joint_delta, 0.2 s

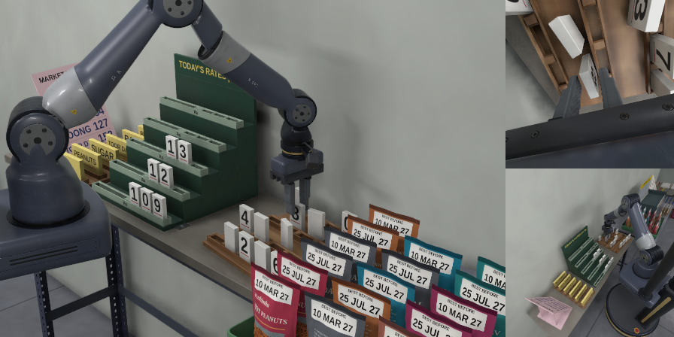R joints 13 54 75 1 50 67, 569 -111 69, 1 1 -100, -98 -18 -1, 27. Torso joints 498. Base. Camera -165 -1448 762, 40 84 -37, 90 -43 -2

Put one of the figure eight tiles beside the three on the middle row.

R501499500500502500473 B500500500
